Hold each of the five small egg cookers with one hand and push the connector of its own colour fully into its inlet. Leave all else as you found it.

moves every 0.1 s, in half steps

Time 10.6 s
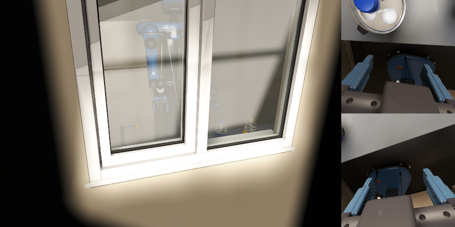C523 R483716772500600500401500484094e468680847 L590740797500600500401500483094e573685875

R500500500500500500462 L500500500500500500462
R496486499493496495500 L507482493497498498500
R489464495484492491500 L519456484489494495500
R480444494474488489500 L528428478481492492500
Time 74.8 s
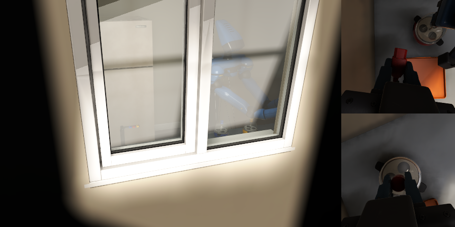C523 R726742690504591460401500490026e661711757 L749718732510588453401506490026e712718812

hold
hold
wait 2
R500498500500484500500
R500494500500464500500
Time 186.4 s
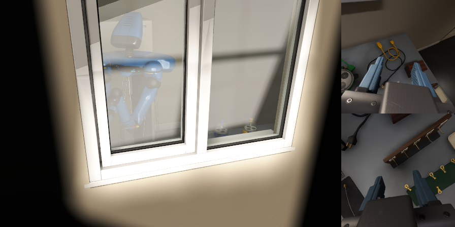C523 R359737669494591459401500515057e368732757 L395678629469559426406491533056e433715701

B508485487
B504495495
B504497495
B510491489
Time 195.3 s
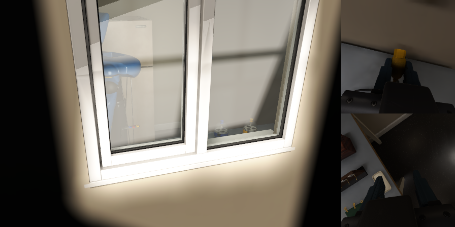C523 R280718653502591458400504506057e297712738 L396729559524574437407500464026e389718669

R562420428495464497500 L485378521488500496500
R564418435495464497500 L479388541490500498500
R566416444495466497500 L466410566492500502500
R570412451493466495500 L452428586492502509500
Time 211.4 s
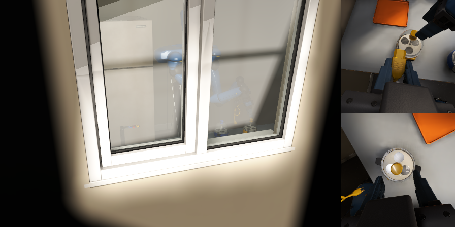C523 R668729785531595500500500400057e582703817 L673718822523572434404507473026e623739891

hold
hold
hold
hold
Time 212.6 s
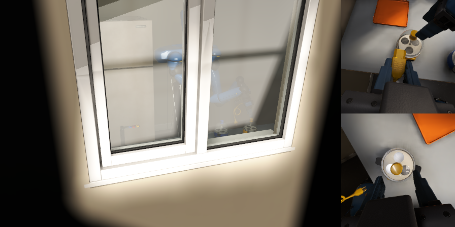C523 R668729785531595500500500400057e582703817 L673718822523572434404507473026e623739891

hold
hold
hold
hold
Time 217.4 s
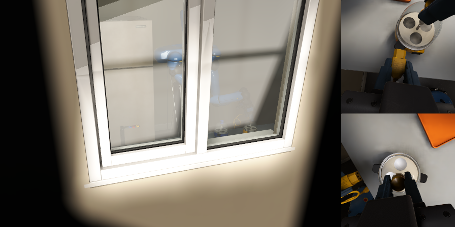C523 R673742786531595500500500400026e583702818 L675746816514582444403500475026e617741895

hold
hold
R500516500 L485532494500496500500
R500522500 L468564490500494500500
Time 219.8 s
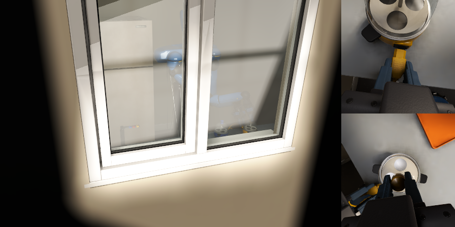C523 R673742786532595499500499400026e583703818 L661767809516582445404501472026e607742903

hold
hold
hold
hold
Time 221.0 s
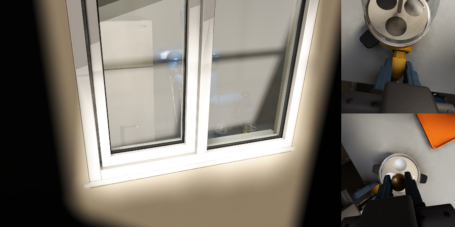C523 R673742786533594499500499400026e583703818 L662767806516582445404500472026e609742901

R498534503505500506500 L510502478497500501500
R497534508508500506500 L510502475496500499500
R497534508508500506500 L512502476496500499500
L512502472
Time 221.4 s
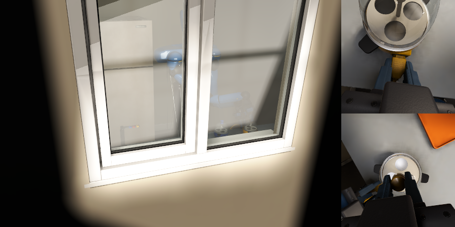C523 R673742786533595501500501400026e583702817 L663767804515582444404500473026e610742899

R494534508 L511502474
L510500475
L510500478498500499500
R495536511510498507500 L510498478500500500500
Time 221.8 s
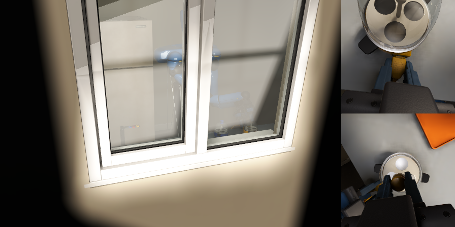C523 R673742786533595499499499400026e583703818 L663768803515583446404500473026e611742898

hold
hold
hold
hold
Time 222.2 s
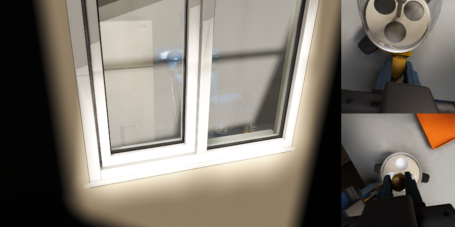C523 R673742786532595500500500400026e583702817 L663768803515583447404500473026e612741897

hold
hold
hold
hold
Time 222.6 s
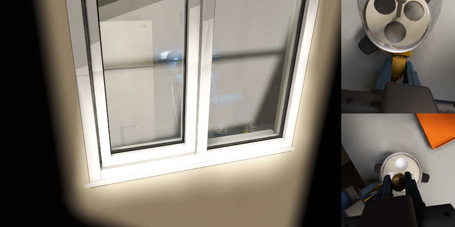C523 R673742786532595500500500400026e583702817 L663768803515583447404500473026e612741897

hold
hold
hold
hold
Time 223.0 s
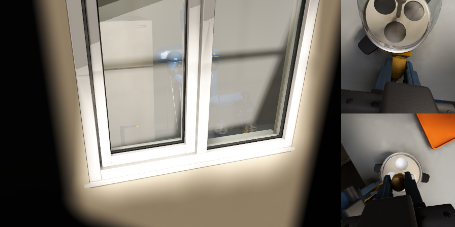C523 R673742786532595500500500400026e583702817 L663768803515583447404500473026e612741897

hold
hold
hold
hold
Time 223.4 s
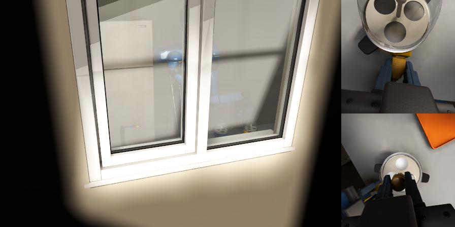C523 R673742786532595500500500400026e583702817 L663768803515583447404500473026e612741897

hold
hold
hold
hold
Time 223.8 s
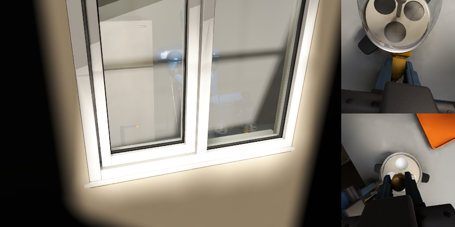C523 R673742786532595500500500400026e583702817 L663768803515583447404500473026e612741897

hold
L509494477
L511492474497500498500
L511490474
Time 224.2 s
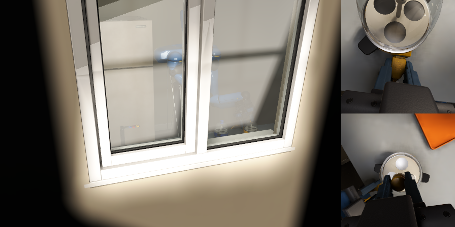C523 R673742785532595499500499400026e583702817 L664768802515584447404500473026e612741896

hold
hold
R492536519
hold
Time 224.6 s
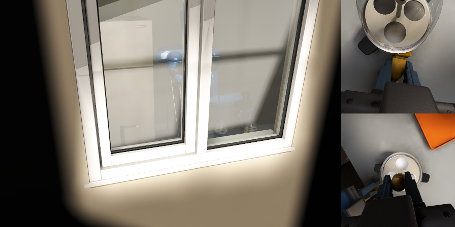C523 R673742785532595499500499400026e583702817 L664768801515584448404500473026e613741895

hold
hold
R498526503507500505500 L506494487492500497500
R501516491502500504500 L506496495
R502514490 L505498496
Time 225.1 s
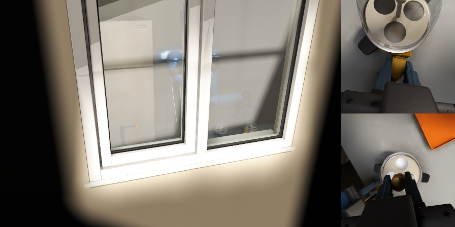C523 R673742784532595500500500400026e584701817 L664768801515583446404500473026e612741896

hold
hold
hold
hold
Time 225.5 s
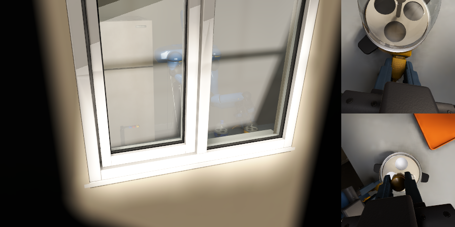C523 R674742784531595501500501400026e584700816 L664768801515582445404500473026e612741896

hold
hold
hold
hold
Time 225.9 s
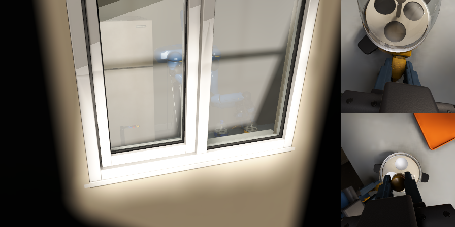C523 R674742784531595501500501400026e584700816 L664768801515582445404500473026e612741897

R498524499 L503498499503498499500
R499534502500500500500 L504498498504498501500
R498536503502500501500
L503500495
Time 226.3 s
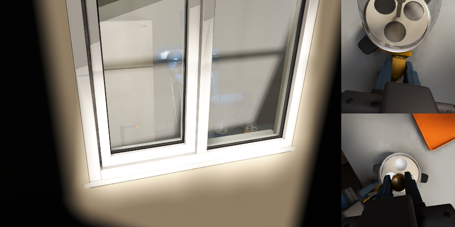C523 R674742783532595500499501400026e584699816 L664767801515584448404500472026e613741895

R496536509505498503500 L506500492
R495536511507498505500 L507500486
L509502480496500499500
L510502475
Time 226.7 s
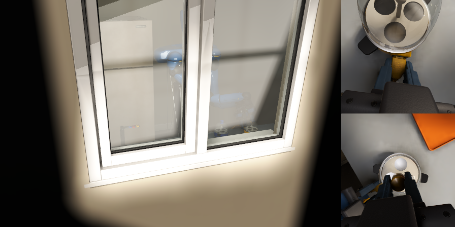C523 R674742783532595500500500400026e584700816 L664767800515584448404500472026e613741894

L510502475
L512502476
L510500478498500499500
L509498480
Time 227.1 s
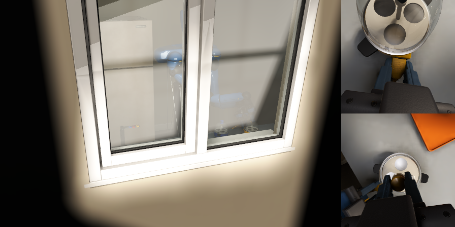C523 R674742783533595499500499400026e584700816 L665767799515584448404500472026e614741893

L508496481498500499500
hold
hold
hold
hold
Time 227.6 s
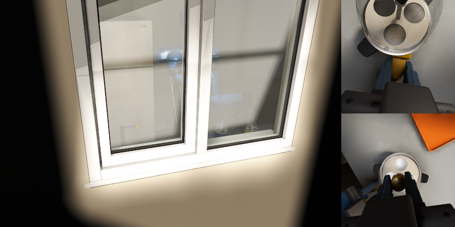C523 R674742783532595499500499400026e584700816 L665767799515585449404500472026e614741892

R496520509507500505500 L508498488498500499500
R498506503502500504521 L506500495500500500517
R499504502 L505502496
hold
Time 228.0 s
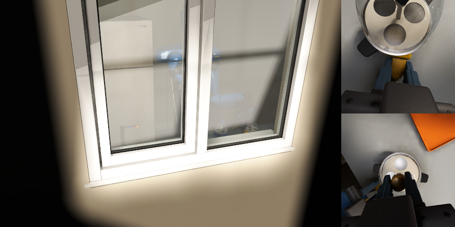C523 R675742782532595499499499400026e584700816 L665768799514585449404500472026e614741892

hold
R496502502
hold
R498494499500500500509 L499494504500500500514
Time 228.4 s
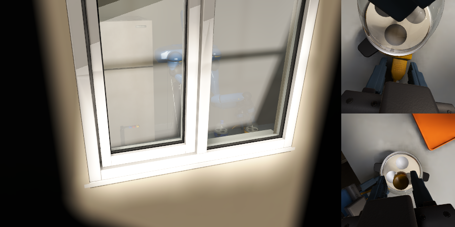C523 R674742783531595500500500400047e584699816 L665768799515585449404500472043e614741892

R494472498 L496470519
R490446498 L492442536
R488424499 L486418551498500499500
R489412502 L482402558
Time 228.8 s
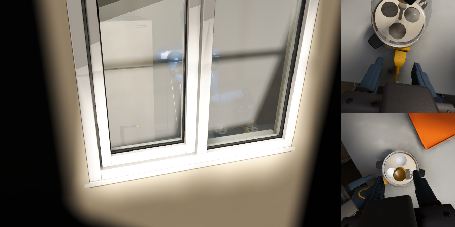C523 R672732782531595500500500400056e585698815 L664756806515584449404500472057e613741895

R492406502 L486392549497500498500
R497408501 L493388531493500495500
R500422500500500500500 L495398514492500494500
R500438500 L497418505492500494500
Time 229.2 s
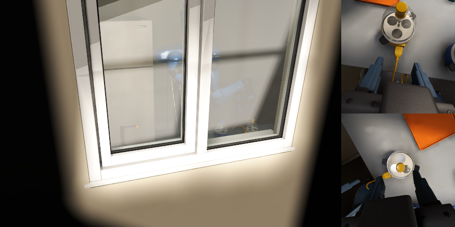C523 R671712783531595500500500400056e588691813 L661732813518581445404502472057e616740891

R498466499 L499452502
R500488500
hold
hold
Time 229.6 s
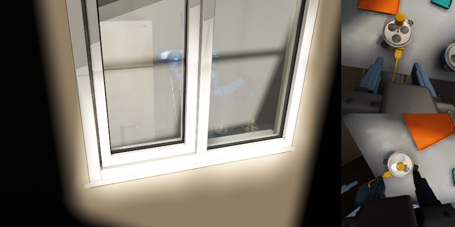C523 R671707783531595500500500400056e589689813 L661726813519580443404503472057e618740889

hold
hold
L497498501
L496496502
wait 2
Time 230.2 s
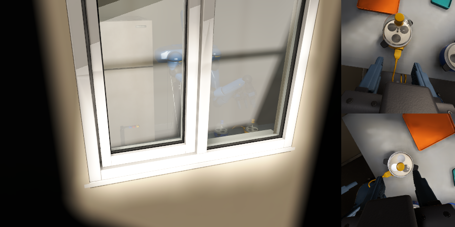C523 R671708783531595500500500400056e589689813 L661726814519580443404503472057e618740889

hold
hold
hold
hold
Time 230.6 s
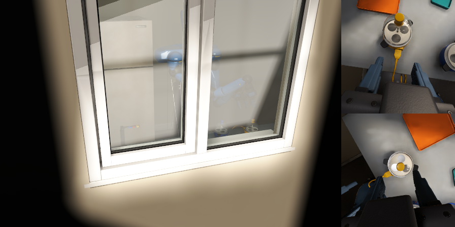C523 R671708783531595500500500400056e589689813 L661726814519580443404503472057e618740889

hold
hold
hold
hold
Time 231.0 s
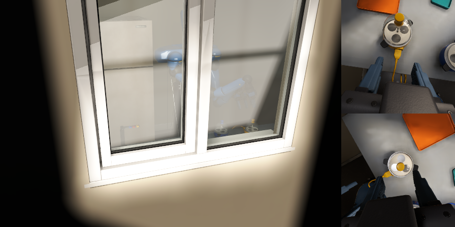C523 R671708783531595500500500400056e589689813 L661726814519580443404503472057e618740889

done
